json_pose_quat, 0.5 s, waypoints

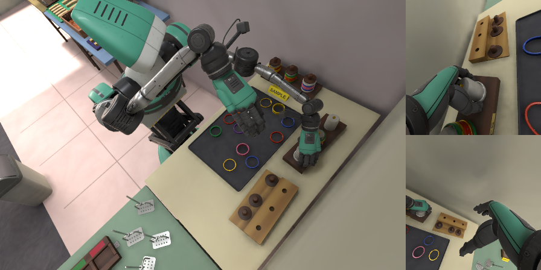R 586 -17 472, 0 0 -100, 99 -17 0, 96, tips 15 -12 123, 21 106 124, 4 106 125, -13 107 122, -28 104 102. L 709 172 44, 0 0 -100, -55 84 0, 53, tips 15 -12 124, 21 -80 125, 4 -80 125, -13 -75 122, -28 -91 109. Base. Camera 816 -288 985, -46 26 -85, 73 66 -20
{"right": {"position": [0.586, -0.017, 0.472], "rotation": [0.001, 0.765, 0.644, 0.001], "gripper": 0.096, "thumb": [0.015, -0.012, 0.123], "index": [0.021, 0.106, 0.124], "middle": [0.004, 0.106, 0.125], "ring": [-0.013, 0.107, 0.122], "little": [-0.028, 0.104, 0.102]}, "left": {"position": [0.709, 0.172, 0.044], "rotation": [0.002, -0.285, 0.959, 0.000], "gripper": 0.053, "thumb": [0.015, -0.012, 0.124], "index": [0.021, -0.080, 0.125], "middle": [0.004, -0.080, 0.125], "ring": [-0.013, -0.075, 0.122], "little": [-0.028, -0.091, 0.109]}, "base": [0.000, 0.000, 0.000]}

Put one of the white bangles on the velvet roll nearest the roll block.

{"right": {"position": [0.587, -0.017, 0.472], "rotation": [-0.002, 0.763, 0.646, 0.000]}, "left": {"position": [0.708, 0.172, 0.046], "rotation": [0.001, -0.285, 0.959, 0.002], "gripper": 0.060, "thumb": [0.015, -0.007, 0.124], "index": [0.021, -0.084, 0.125], "middle": [0.004, -0.083, 0.125], "ring": [-0.013, -0.078, 0.122], "little": [-0.028, -0.093, 0.108]}, "base": [0.000, -0.001, -0.001]}
